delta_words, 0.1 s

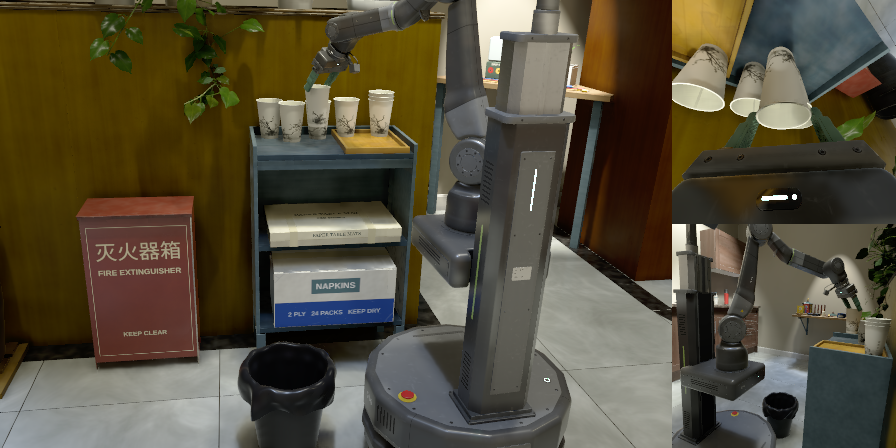R -48 275 1972, -43 81 39, -68 0 -74, 75. Base. Camera 1229, 1 35 94, 100 -3 0

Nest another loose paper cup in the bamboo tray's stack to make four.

R right 14 up 49 away 10 cw 1 close 1 B500500500
